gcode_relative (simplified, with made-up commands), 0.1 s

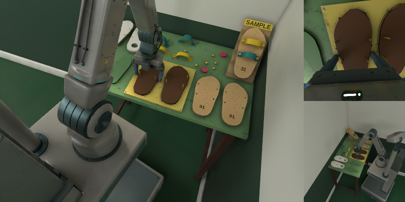R 427 40 23, 0 0 -100, 22 -98 -1, 104. Base. Camera -94 -294 700, 50 29 -82, 55 -84 3

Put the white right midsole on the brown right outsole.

G91 G1 X0.0 Y0.0 Z10.0
